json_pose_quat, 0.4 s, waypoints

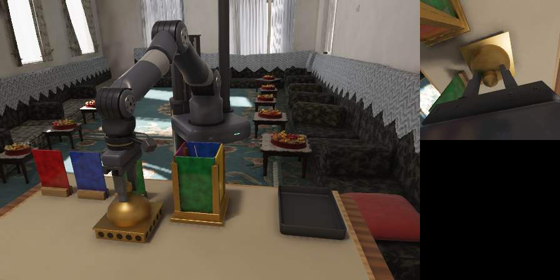R 523 -426 112, 0 0 -100, 81 -59 0, 46. Base. Camera 1194 -503 474, -86 39 -34, 42 91 -3
{"arm": {"position": [0.523, -0.426, 0.112], "rotation": [0.001, 0.890, 0.455, -0.003], "gripper": 0.046}, "base": [0.000, 0.000, 0.000]}

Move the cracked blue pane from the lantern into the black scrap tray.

{"arm": {"position": [0.522, -0.420, 0.165], "rotation": [0.001, 0.890, 0.455, -0.002]}}
